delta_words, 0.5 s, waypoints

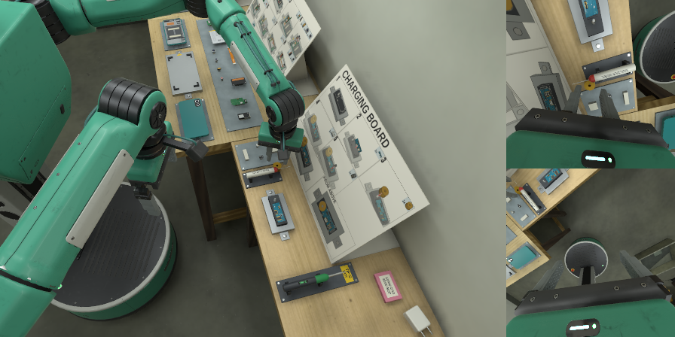R -165 580 342, 0 100 0, -13 0 -99, 110. L 82 814 563, -1 100 0, -98 -1 21, 36. Base. Camera 876, 1 84 54, 100 -2 0

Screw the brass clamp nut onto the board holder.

R right 0 L right 3 down 5 away 5 ccw 12 open 1 B500500500
